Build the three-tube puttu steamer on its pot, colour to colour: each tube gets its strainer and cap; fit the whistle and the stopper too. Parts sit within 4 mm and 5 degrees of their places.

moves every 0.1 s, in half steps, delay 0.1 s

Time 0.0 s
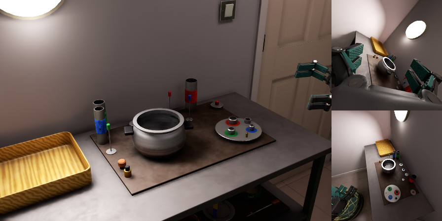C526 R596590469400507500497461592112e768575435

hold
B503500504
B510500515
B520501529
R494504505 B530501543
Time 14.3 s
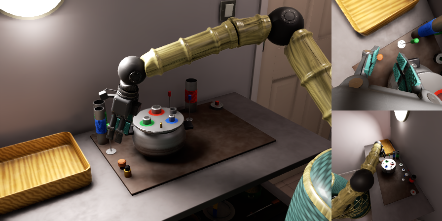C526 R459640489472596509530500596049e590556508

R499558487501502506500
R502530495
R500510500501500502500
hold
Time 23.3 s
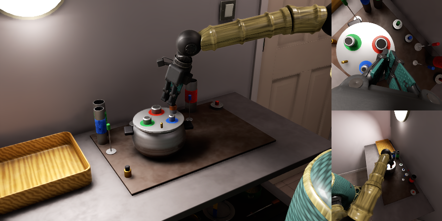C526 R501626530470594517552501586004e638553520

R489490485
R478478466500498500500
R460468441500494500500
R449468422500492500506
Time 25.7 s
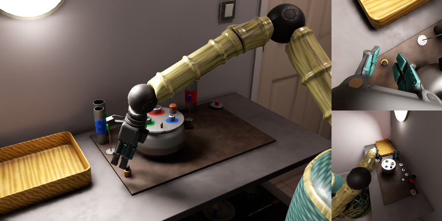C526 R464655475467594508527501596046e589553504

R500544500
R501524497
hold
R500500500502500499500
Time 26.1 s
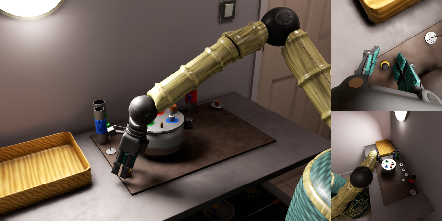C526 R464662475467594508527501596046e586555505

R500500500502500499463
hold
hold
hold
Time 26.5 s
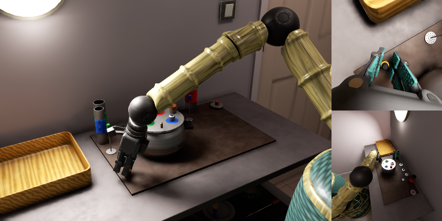C526 R464662475467594509527500596022e585555504

hold
hold
R503476503500502500500
R509448509500504500500
R522422519500508500500
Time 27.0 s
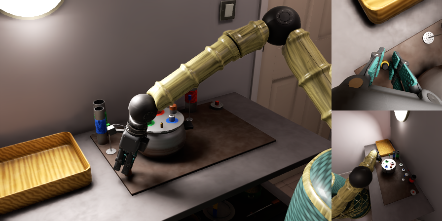C526 R464659476468594510528500596022e586554504

R533408529500512500500
R541404536500514500500
R546408543500516500500
R551416549499518498500
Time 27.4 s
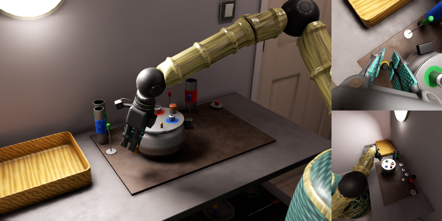C526 R472640482468594512536500593022e599548505

R555422554499518498500
R560436560500516500500e576478503
R565452565502514499500
R556474556501510497500
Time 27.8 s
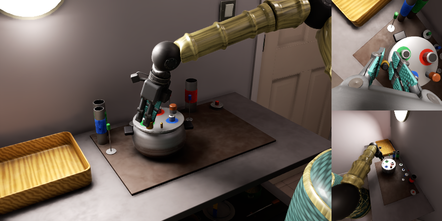C526 R484624494470594516548501588022e615543506

R541494543499508498500
R519504522
R505500506
R499498498502500499500
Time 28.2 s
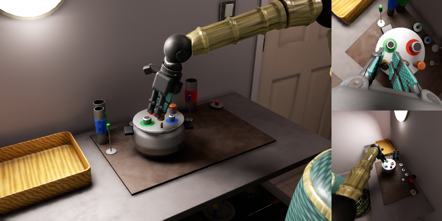C526 R492623502471594517552501586022e625543508

R499500498
R500502500
R501508502
R503516501
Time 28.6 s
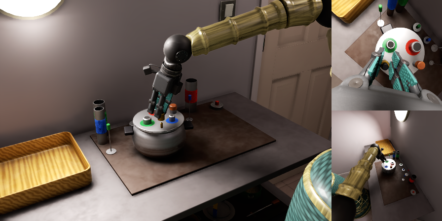C526 R492623502471594517552500586022e625542508

R502520499
R500518500
R500518500
R500520500
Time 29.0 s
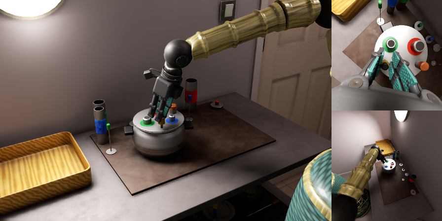C526 R492627502471594517552500586022e625543508

R500522500
R499518498
R499510498
hold
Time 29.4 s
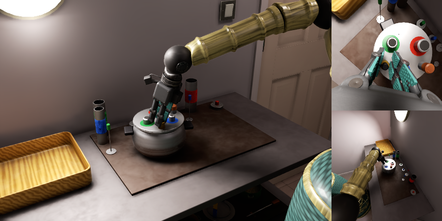C526 R492631502471594517552500586022e624544509

hold
R500502500500500500515
hold
hold
hold
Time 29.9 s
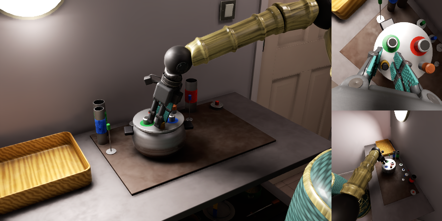C526 R492631502471594517552500586038e624544509

hold
hold
R500478500
R502454504
R506432519
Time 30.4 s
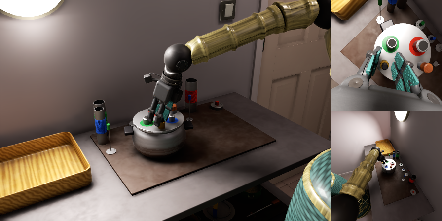C526 R492628502471594517552500586037e624544509

R512426536500502500500
R521438561500506500500
R528458582500510500505
R533478593500512500500
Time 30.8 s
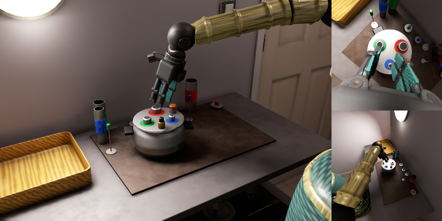C526 R496614512472594518554500584037e631543510

R535490596503512501512
R537496595503514501500
R537498595502514499510
R537500595500514500500
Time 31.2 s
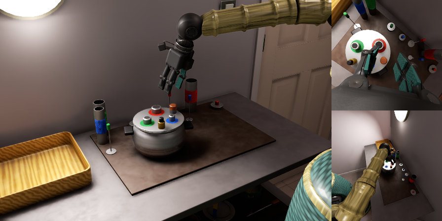C526 R504612533473594521562500578055e639547514

R536500598503516501510
R537500595503516501500
R536500594502516499505
R535506596502514499500
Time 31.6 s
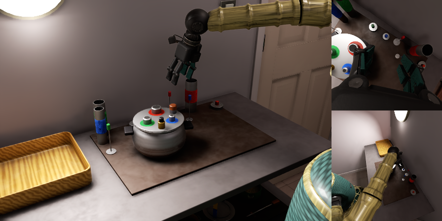C526 R513612554475594524570500571074e645551518

R535512596503514501500
R537518595501514502500e513516514
R535524592500514500500e509518516
R533530588502512499500
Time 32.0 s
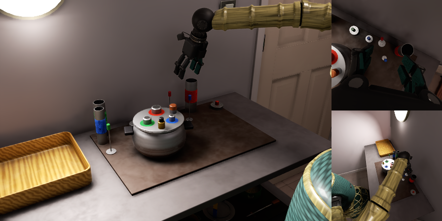C526 R521615575477594527577501563075e648555522

R531534583503510501500
R524532562503508501500
R516528539
R505516515502502499500
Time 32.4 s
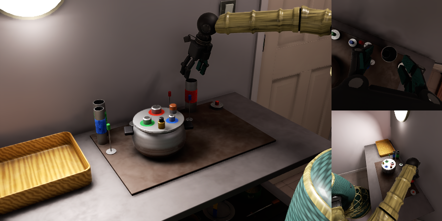C526 R527623590479593529582500558075e650560526

R500504504
hold
hold
hold
hold
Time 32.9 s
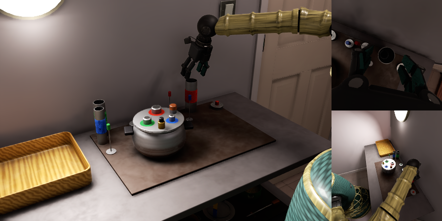C526 R528624592479593530582500557075e650561527

hold
R498498496
hold
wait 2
R500514500
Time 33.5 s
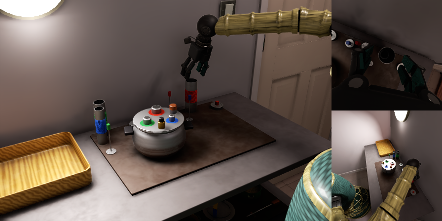C526 R527624592479593530582500557075e650561527

R500534500
R501552502
R500558500
R501548497
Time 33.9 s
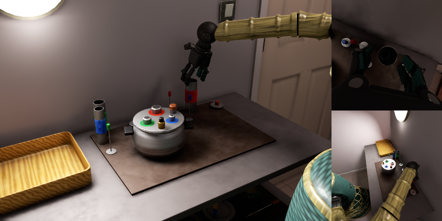C526 R528632592479593530582500557075e650563528

R499532498
R499516498
R500504500
hold
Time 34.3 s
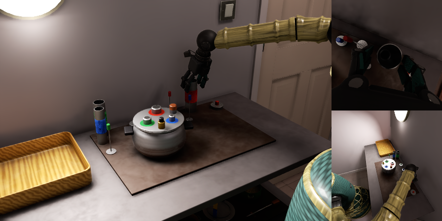C526 R528638592479593530582500557075e650565530

R500498500500500500462
hold
R499500498
hold
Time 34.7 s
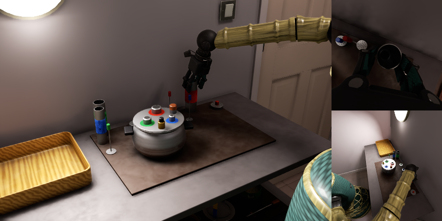C526 R528638592479593530582500557053e650565530

hold
hold
R501474497
R503446492
R507416481500496500500
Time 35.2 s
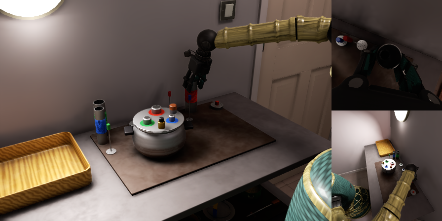C526 R528637592479593530582500558052e650565530

R510402474500492500500
R508394465500488500500
R503396457500488500500
R489402448500486500500
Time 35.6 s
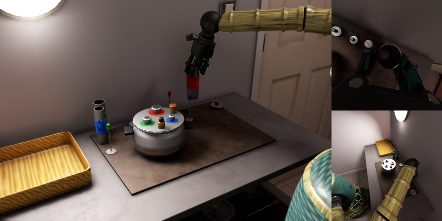C526 R529617587478593528579500562052e654560525

R475408441500486500500
R459420435500486500500
R449430431500484500500
R440442426500484500500
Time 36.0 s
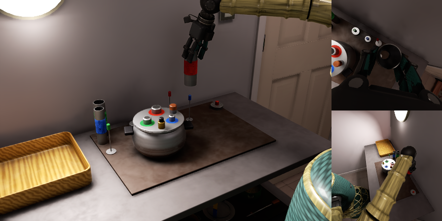C526 R525597575475593526572500570052e653553520

R436454421500484500500
R433470416500484500500
R434484412500484500500
R437504410500486500500
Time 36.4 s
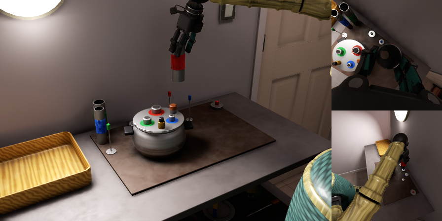C526 R511587558472593523563500578052e643548516

R442522410500488500500e463484482
R449538411500488500500e468488484
R458546416500488500500e474494490
R468540433498492501500e480498494
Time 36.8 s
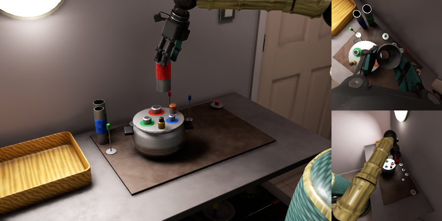C526 R498591539471593520555499583052e634545512

R477528453498496501500
R488514475
hold
hold
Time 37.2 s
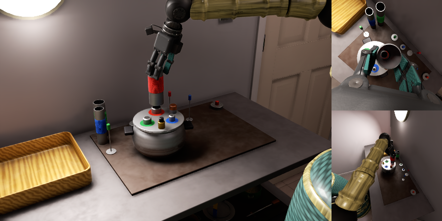C526 R492598528470593519552500586052e630544511

hold
R498508501
R498516501
R498522501
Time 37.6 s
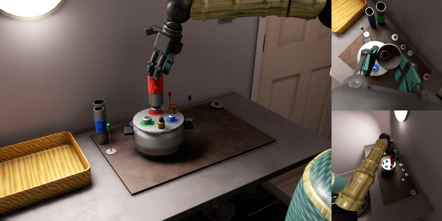C526 R492598528470593519552500586052e630544511

R500522500
R499522498
R499524498
R500522500
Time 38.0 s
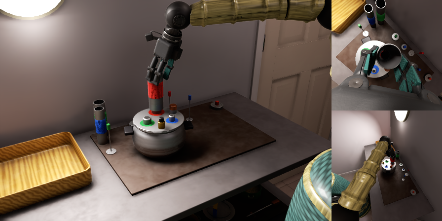C526 R492603528470593519552500586052e630545512

R500518500
R500510500
hold
hold
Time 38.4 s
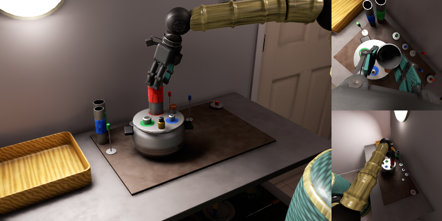C526 R492607528469593519552500586052e630546513

R499502498500500500515
hold
hold
hold
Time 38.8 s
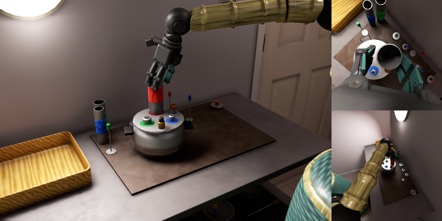C526 R492608528469593519552500586068e630546513

hold
hold
R496478502
R490454502
R472436502500504500500
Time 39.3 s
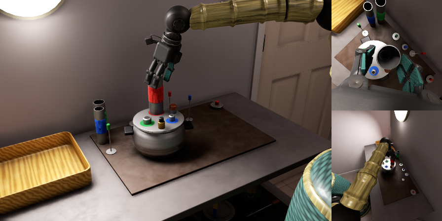C526 R491604528469593519552500586068e630546513

R449432503500506500500
R421452501500506500500
R406478496503508501492
R402508492503510501500
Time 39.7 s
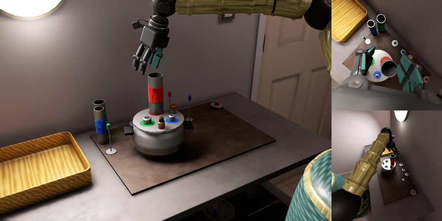C526 R479593529470593519555500583068e619544508

R403528485501510502500
R407546485502508504500
R413558487502508504500
R422568487501508502500
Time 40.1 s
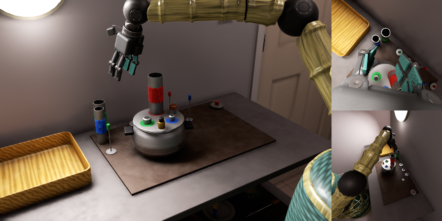C526 R456601527471593522561500579060e593549503

R426574487503508501500e427528478
R431578489503508503500e431528479
R440576490502508504500e441532485
R462564493e460526494
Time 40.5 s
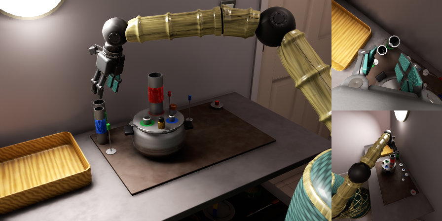C526 R443615524472593525565500576060e581554500

R481550498501502502500
R493524499
hold
R500502500
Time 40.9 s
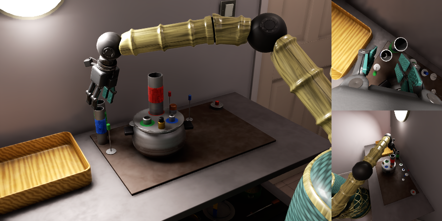C526 R439624524471592526567500575060e575558499

hold
hold
hold
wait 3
R500518500
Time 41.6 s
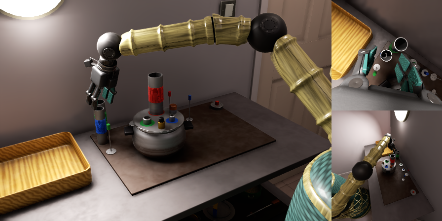C526 R439624524471592526567500575060e575558499

R501536497
R499552498
R500556500
R500548500
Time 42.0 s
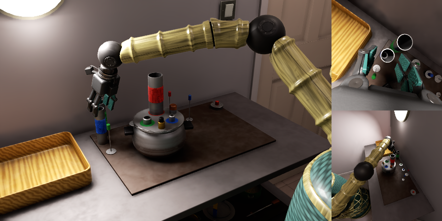C526 R439632524471592526567500575060e574560500

R502534499
R500516500
hold
hold
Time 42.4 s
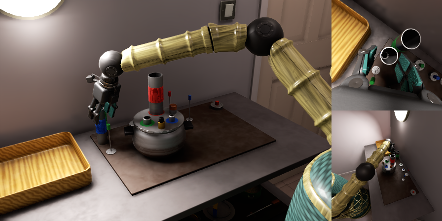C526 R439639524471592526567500575060e574562502

R501498497500500500462
hold
hold
hold
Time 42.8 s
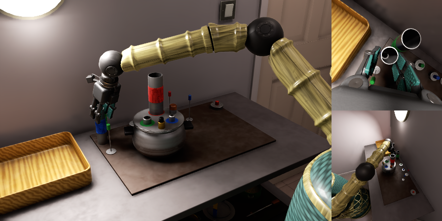C526 R439638524471592526567500575036e574562502

hold
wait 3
R504478500
R512454497
R529428491500498500500
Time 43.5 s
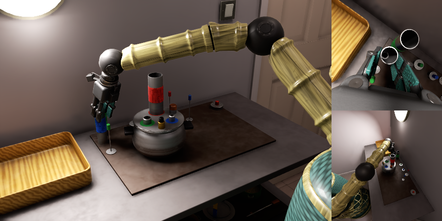C526 R439636524471592526567500575036e574561502

R544416486500494500500
R557412485500494500500e563450498
R563416484500494500500e569450497
R567418483499492498500e572456500
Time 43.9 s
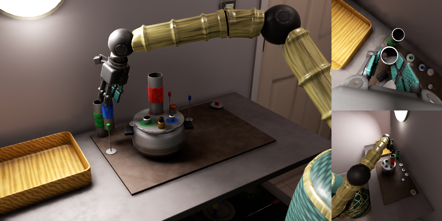C526 R449618521470592525564500577036e585553501

R570420484499492498500
R575428481499492498500
R581438476500492500500
R589452473500492500500
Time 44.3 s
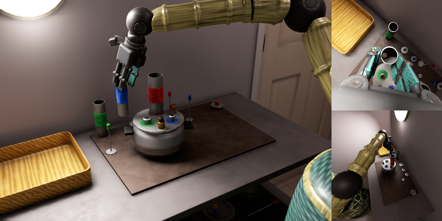C526 R465602517469592523559500581036e601544501

R595466472499492498500
R600482479499494498500
R603494486499494498500
R606502496499494498500
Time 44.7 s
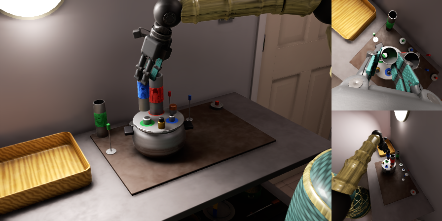C526 R486596511467592522555500584036e622539502

R600506503499494498500
R579508504
R555508501499498498500e555504506
R528508498e529500500
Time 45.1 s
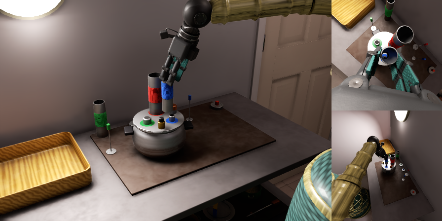C526 R505597511466592520552500585036e643539506

hold
hold
hold
R500508500
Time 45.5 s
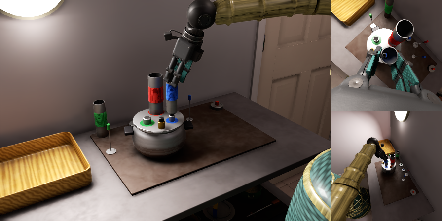C526 R507598511467592520552500586036e646539506

R500518500498500501500
R500522500
R500522500
R499522498
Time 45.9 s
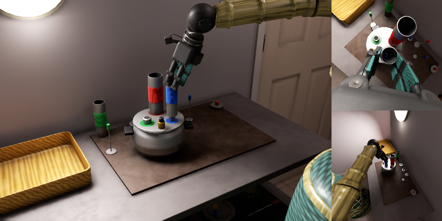C526 R507602511467592519552501586036e646540507

R499524498
R500524500
R500518500
R499510498
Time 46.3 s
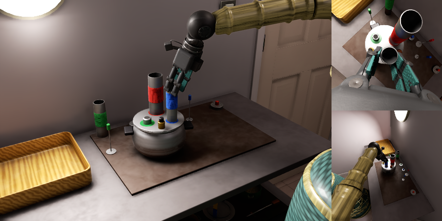C526 R507607511467592519552501586036e646541508

hold
hold
hold
R498502501500500500515
hold
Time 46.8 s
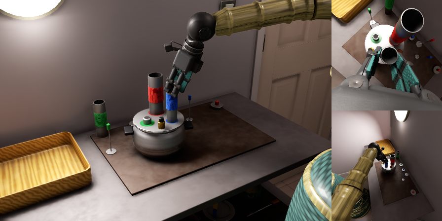C526 R507607511467592519552501586036e646541508

hold
hold
hold
hold
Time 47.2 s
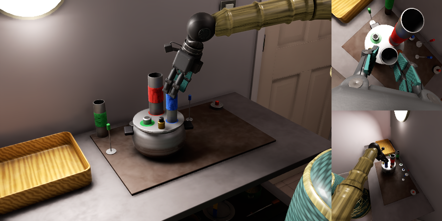C526 R507607511467592519552501586051e646541508

R496478502
R491456504
R473436512
R451432527
